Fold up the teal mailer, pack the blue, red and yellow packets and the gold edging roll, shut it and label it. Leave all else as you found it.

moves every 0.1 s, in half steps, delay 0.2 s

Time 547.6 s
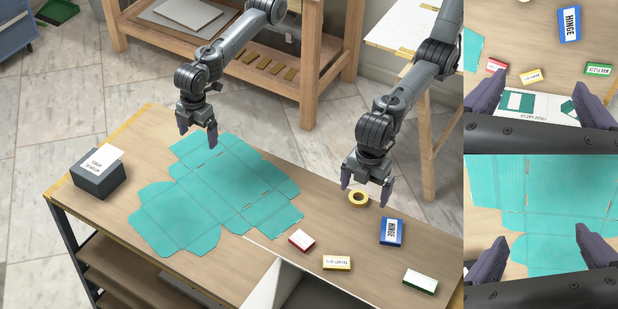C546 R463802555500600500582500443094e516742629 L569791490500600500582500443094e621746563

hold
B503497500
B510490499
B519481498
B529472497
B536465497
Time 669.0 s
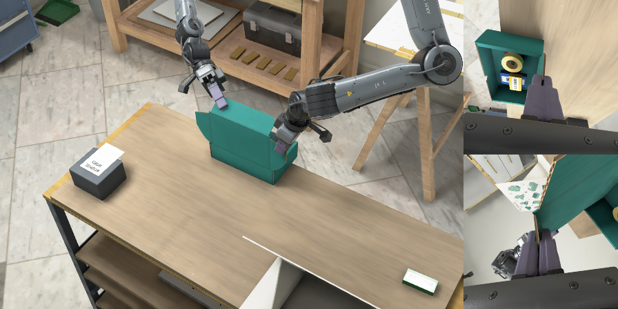C546 R482789573538522410522592532006e447730698 L520801541472594520444501417002e612728535

R502506499470500520500
R502506499470500523500
R502506499470500523500
R502506499472500519500
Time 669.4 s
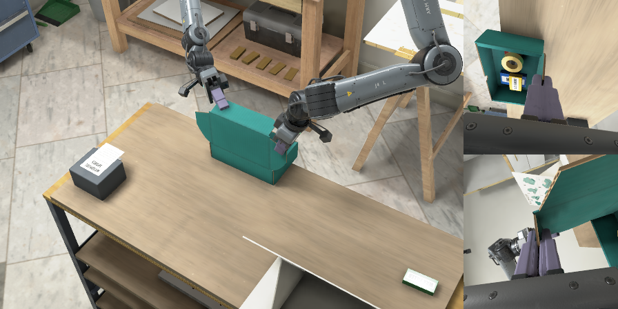C546 R482791573536507407508599510006e451734697 L520801541472594520444501417002e612728535

R501506497475500517524
R501502497483500511500
hold
R500500500
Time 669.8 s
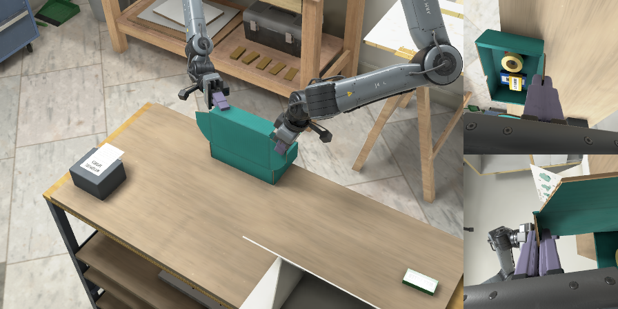C546 R482792573536492407493599489006e454737692 L520801541472594520444501417002e612728535

hold
hold
R501502502504500499500
R500500500514500493500
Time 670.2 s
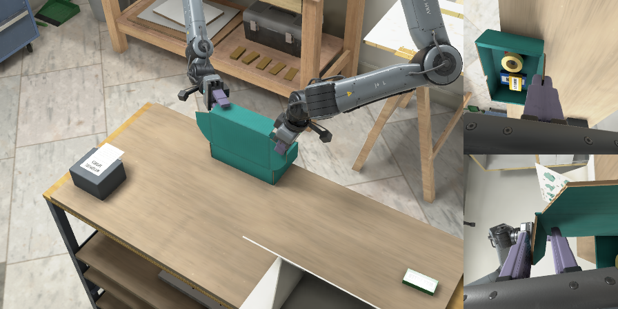C546 R482792573536490407491599486031e454738691 L520801541472594520444501417002e612728535

R500496500523500484500
R500494500528500481500
R498492501531500479500
R498492501531500479500
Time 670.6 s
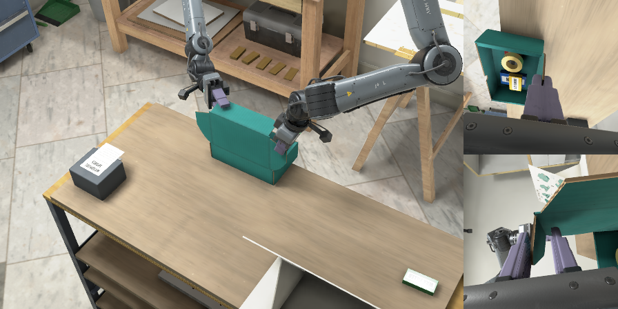C546 R482792573536497407497600496030e453736694 L520801541472594520444501417002e611728535

R497494499531500479500
R499494498531500479500
R499492498531500479500
R498492497530500480500
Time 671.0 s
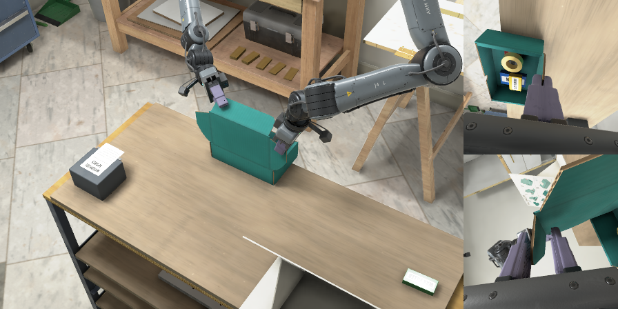C546 R482790573536514408513597520030e449732698 L520801541472594520444501417002e611728535

R498494497530498480500
R498494497531498479500
R496494498531500479500
R494494499528500481500
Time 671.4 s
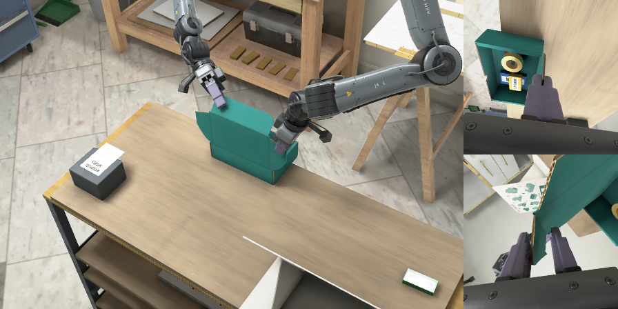C546 R482789572540528413528587541030e445729698 L520801541472594520444501417002e611728535

R491494504528500484500
R471494515527502486500
R450498527529506490500
R439500534532506490500
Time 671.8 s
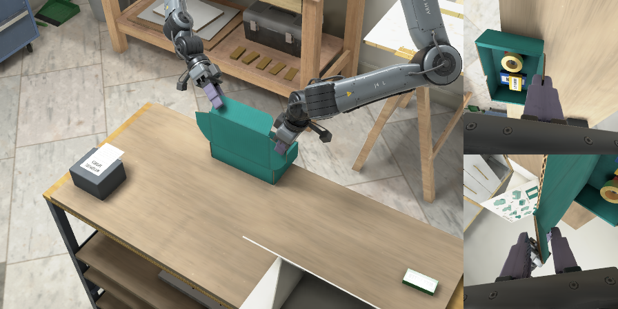C546 R480787572545541421540570559030e440727696 L520801541472594520444501417002e611728535

R439502534534506489500
R454504521535506491500
R473508511536506492500
R485510506537506494500
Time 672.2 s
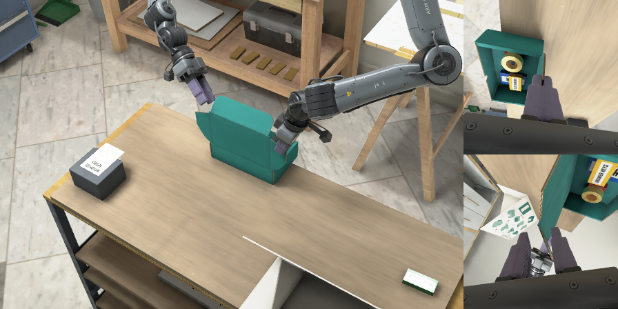C546 R468787579545555430548551571030e433719697 L520801541472594520444501417002e611728535

R485512506537506494500
R486512505537506494500
R488514503537504494500
R490514500537504494500
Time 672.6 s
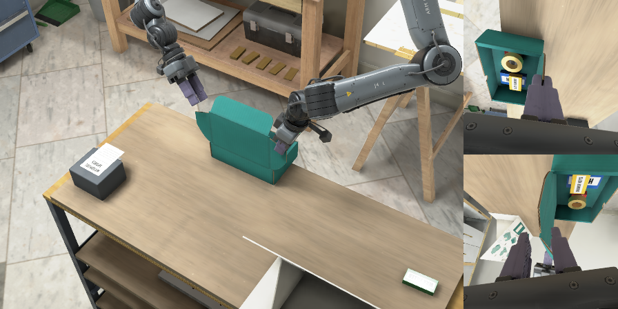C546 R463789581546570445554527580030e428719690 L520801541473594520444501417002e611728535

R494516499537506497500
R502526496531504510500
R507534493526500524500
R515536490522500526500
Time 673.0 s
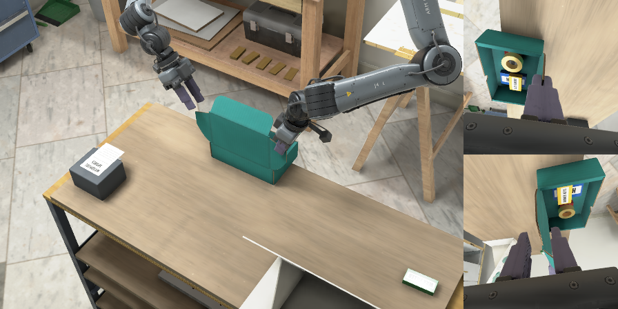C546 R461792581547581464558502581030e426721678 L520801541473594520444501417002e611728535

R518534488520500525500
R513522491511498517500
hold
R497500502501500502500
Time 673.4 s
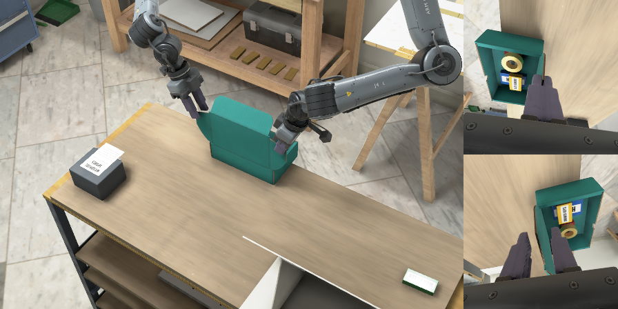C546 R464800579531593480559498581030e428726664 L520801541473594520444501417002e611728535

R500500500500500500470
hold
R501500502
hold
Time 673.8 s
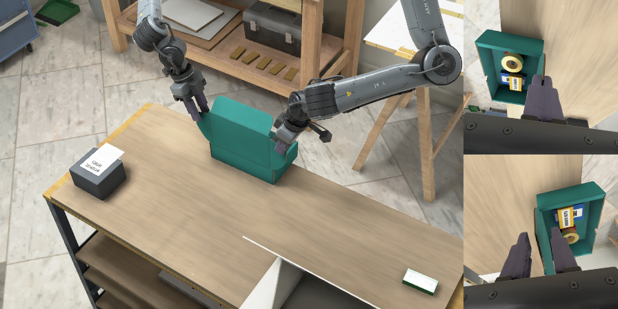C546 R464801579529594481558498581030e429726662 L520801541473594520444501417002e611728535

hold
hold
hold
hold
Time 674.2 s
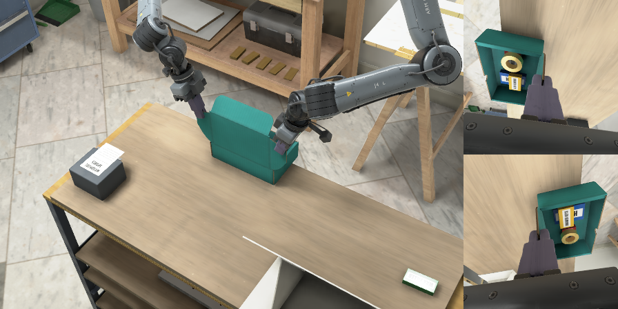C546 R464801579529594481558498581002e429726663 L520801541473594520444501417002e611728535

R502496503495502503500 L503498505495498503500
R506494508490504507500 L507494510490492507500
R508496512487510509500 L508496512488486511500
R507500507484518508500 L504500509488480511500
R504502502483522507500 L501502504487478513500
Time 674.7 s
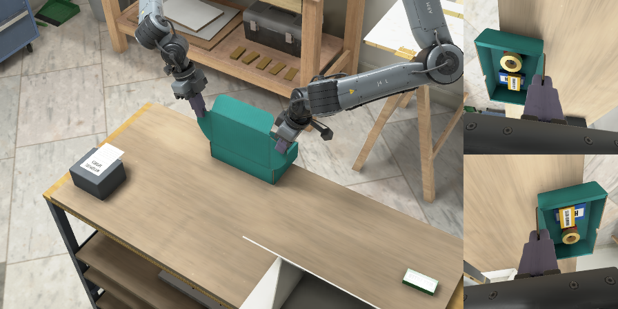C546 R465800580526594477559503581002e429726666 L520800542470594516446497416002e615728536

R501502497483524507500 L498504501487476513500
R500504493482528505500 L496504498487474516500
R500504493479530505500 L493506497488470518500
R500506493481530503500 L491506497491468518500
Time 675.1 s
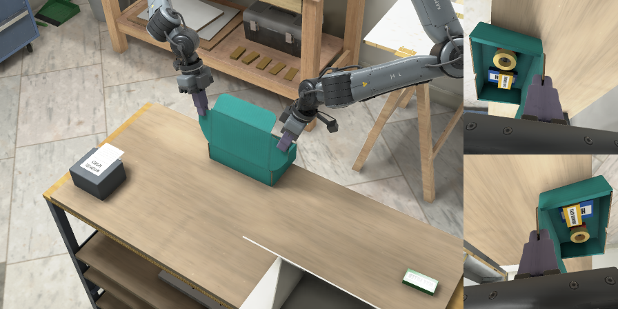C546 R466801580516592464570516569002e431726677 L521801543461592501461484409002e624728542

R499504488481532501500 L489506495492468517500
R497504485482534498500 L487504492494468516500
R497506485485534496500 L484506491498466516500
R495504482488534493500 L482506488501464516500
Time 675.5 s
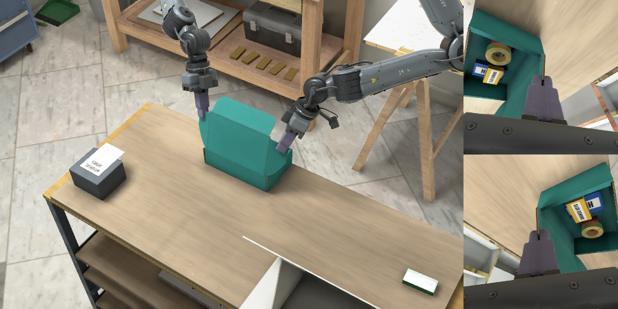C546 R465802579503586450583526549002e435727686 L520802542452586484485474404002e632729550

R494504477490534492500 L484504487503466512500
R495502479492536491500 L482502488505466511500
R498502482492536491500 L483502490506466513500
R500502483492534491500 L484502494506466513500
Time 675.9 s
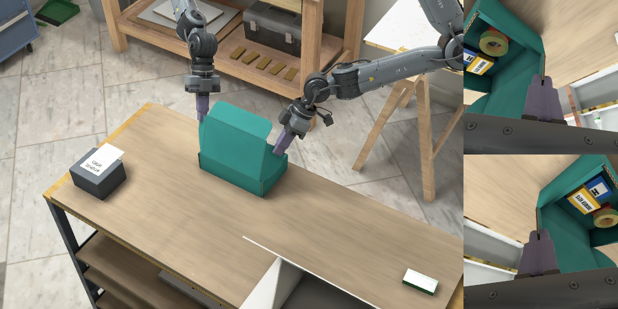C546 R464803575493582443594525523002e441731689 L517803540450582472513475404002e631733557

R500502483493534490500 L484502494505466511500
R503502486493534490500 L483502497505466511500
R505502489492534491500 L486502500506466513500
R508502490492534491500 L489502502505466511500
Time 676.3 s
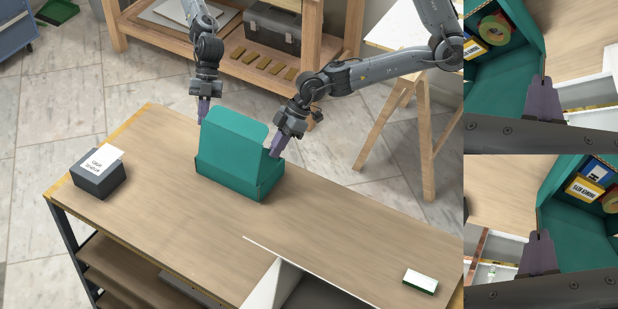C546 R464803572483580442598518496002e448736687 L514803538453580463539482410002e627738563

R508502490493534490500 L489502502505466511500
R506502491493534490500 L488502503505466511500
R508504494493534490500 L489504505505466511500
R509504496493532490500 L492506506505468511500
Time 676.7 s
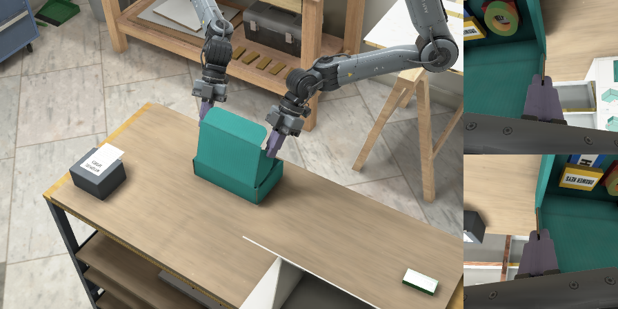C546 R465804570474578444595510470002e456741685 L511804538457579455563490423002e621743570

R509506496493530490500 L495506506504470509500e469516521
R509504496493526493500 L495504506504474509500
R509504499491520497500 L497504507500480510500
R509510506485512506500 L502510511489488512500
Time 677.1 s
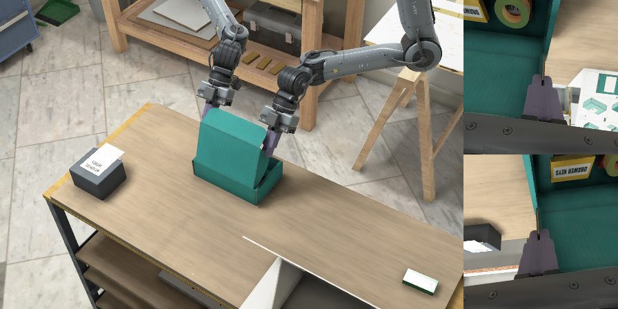C546 R467805569465578447585501447002e464746680 L510805540464578448580498441002e613747576

R512518514477504513500 L508518516480496516500
R512520518475500517500 L512520518474498518500
R511520517474500518500 L511520517474500518500
R510522515474500518500 L509522513474500518500
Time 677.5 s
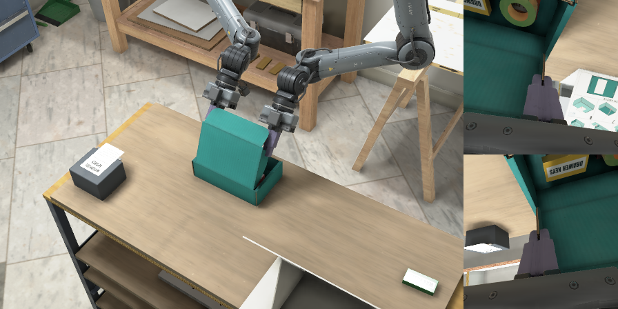C546 R469807570458570442579497439002e469747680 L510807542462570440586503449002e612748581

R509524513474500518500e521504498 L509524513474500518500
R509524513475500517500e522506490 L509524513472500516500
R506524513476498519500 L508524512473502514500
R505524511480498516500 L507522507475502512500
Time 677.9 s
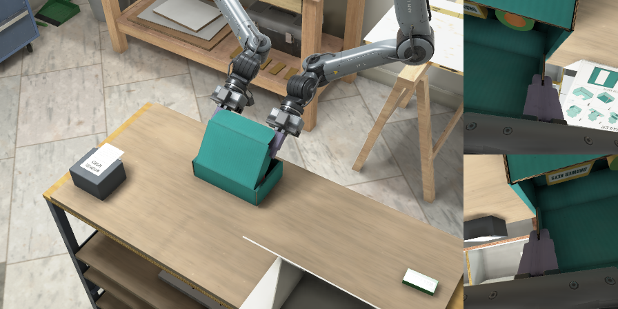C546 R471812573449550430580496440002e473748682 L512812545453550427585504448002e612748586

R504520507483498514522 L504518507481502511500
R502512503491498508500 L502510503489502505500
R501504502 L500504500497500502500
hold
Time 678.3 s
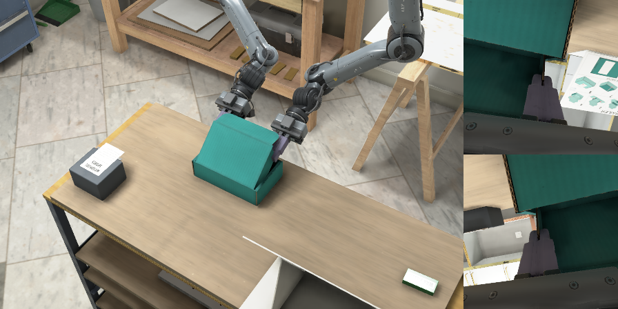C546 R472816575445531422581497442002e480749678 L514817547447531421584503446002e607750590

hold
hold
R502500503
R515498522
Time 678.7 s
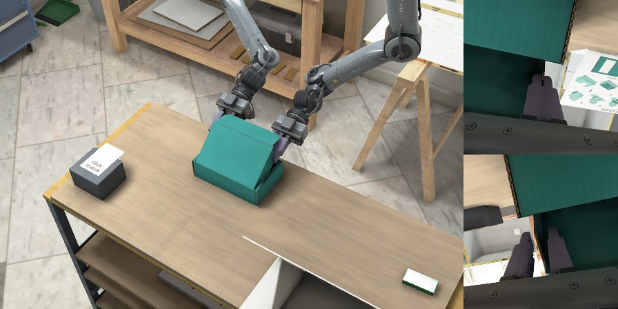C546 R472817576445529422582497442024e480750678 L514817547447529420584503445002e606750591

R525496541
R521494546
R506490542501498504500
R483478538498492508500
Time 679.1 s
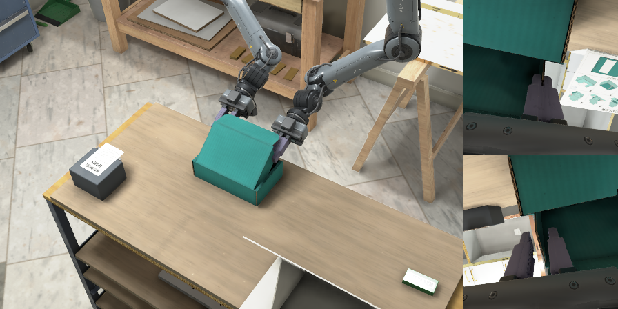C546 R475816580446530422582497442024e481749681 L514817547447529420584503445002e606750591

R465468538501486512524
R464464529504484517500
R478464515505480518500e435476522
R491466501507476522500
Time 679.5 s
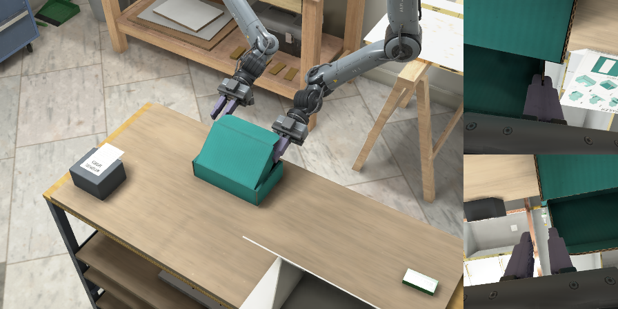C546 R473812589449527419585502447024e475745690 L514817547447529420584502445002e606750591

R494466495511474524500
R500468490511474524500
R504466488511474524500
R507466486511474524500
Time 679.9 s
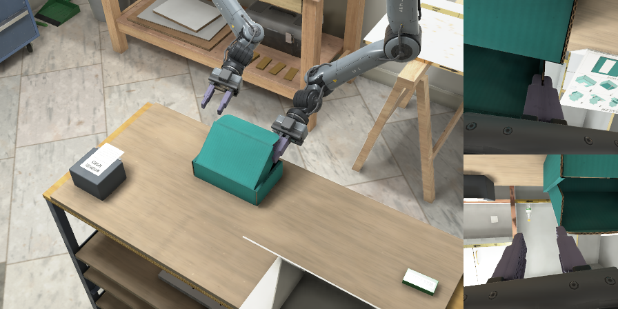C546 R470804590459525412591519463048e461740694 L514817547447529420584502445002e606750591

R510470486511474524500
R514476485511474524500
R519480485511474524500
R522482483511474524500
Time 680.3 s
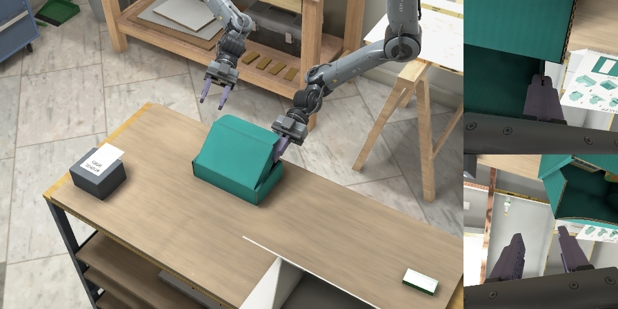C546 R471797588472527408591538484048e450734695 L514817547447529420584502445002e606750591

R524486481511474524500
R528492481511474524500
R531496481511474524500
R533496480511472524500
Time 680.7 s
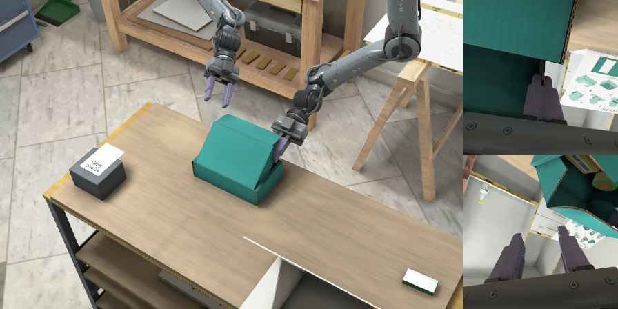C546 R476793584485531406583555505048e443730693 L514817547447529420584502445002e606750591

R531496481513472523500e474490476
R532496483513474523500e476492475
R533496480511474524500
R534496479511474524500
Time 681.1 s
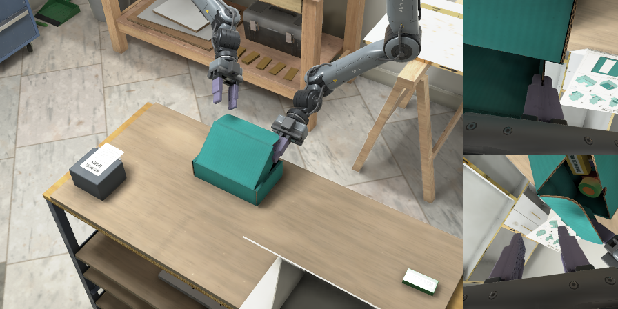C546 R483792580498538408569568527048e438729690 L514817547447529420584502445002e606750591

R533496480511474524500
R532496483513474523500
R526496485512478521500
R515496490506488513500
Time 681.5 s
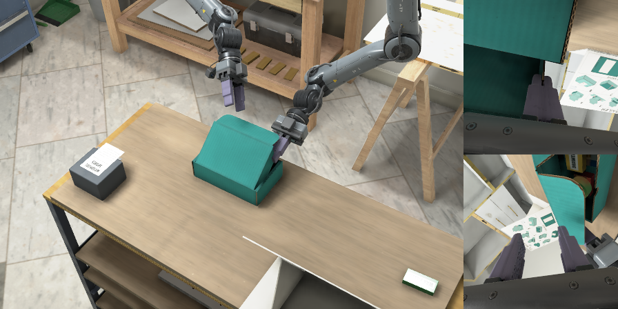C546 R490791575508547412548575544048e435728684 L514817547447529420584502445002e606750591

hold
hold
R500500500
R501502497
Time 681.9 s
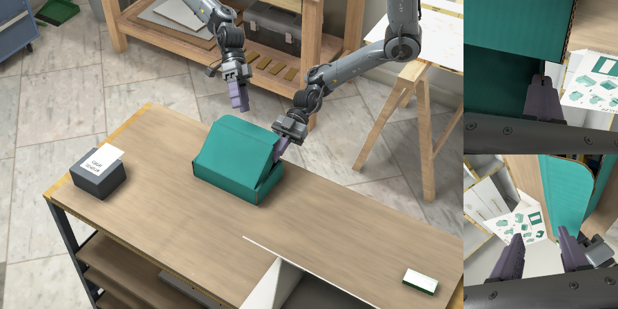C546 R494791573512553416536577553048e434728681 L514817547447529420584502445002e606750591

R502508492
R502516484
R501522480
R499522481
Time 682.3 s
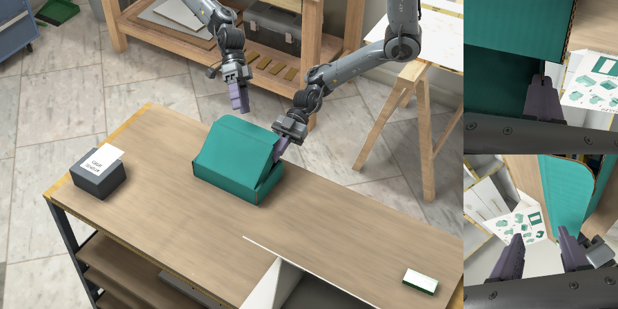C546 R494792572512553416536577553048e434729680 L514817547447529420584502445002e606750591

R501520480
R500520483 L500498500500500500522
R500512490
hold
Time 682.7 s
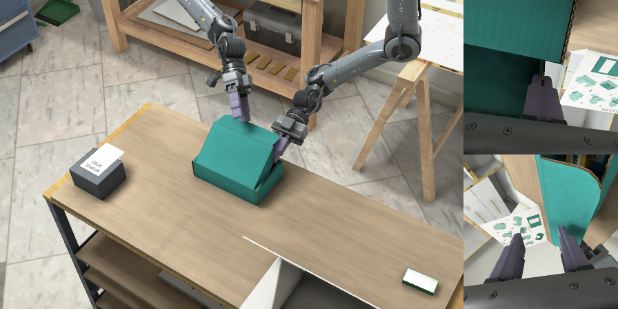C546 R494797568512552416536577553048e436731677 L514817547447529420584502445002e606750591

hold
hold
hold
L502500503
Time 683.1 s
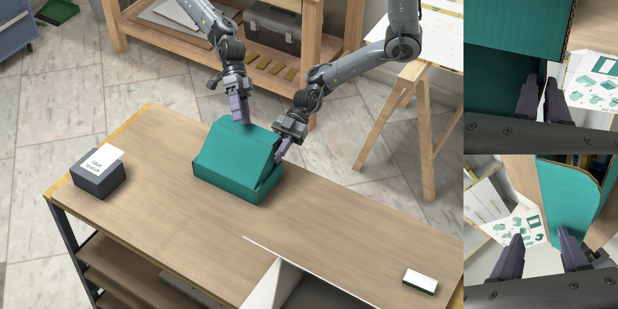C546 R494798567512552416536577553048e437732676 L514817547447530420584502445022e606750591

L515498522
L528496541
L534496540500502500500e526494506
L533494521503506498500e538490489
